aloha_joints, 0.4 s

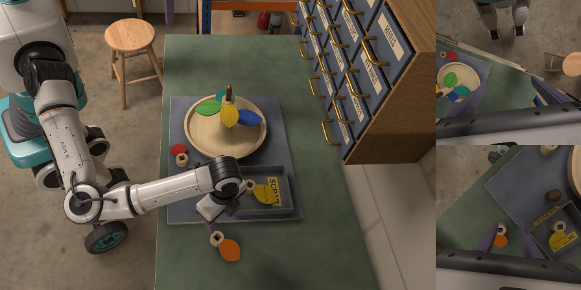R joints -30 67 48 87 -110 104 -122, 278 -649 870, 0 1 -100, 98 22 0, 56. L joints 121 4 -95 73 -60 97 -111, 440 -28 1103, 0 0 -100, 0 100 0, 128. Torso joints 335. Camera 37 -935 1762, 34 46 -82, 84 -54 5
[2.106, 0.073, -1.654, 1.270, -1.047, 1.687, -1.934, 1.00, -0.523, 1.177, 0.842, 1.519, -1.925, 1.821, -2.137, 0.44, 0.335]

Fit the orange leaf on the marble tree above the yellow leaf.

[2.106, 0.072, -1.655, 1.270, -1.047, 1.687, -1.934, 1.00, -0.557, 1.160, 0.871, 1.442, -1.955, 1.786, -2.291, 0.44, 0.335]
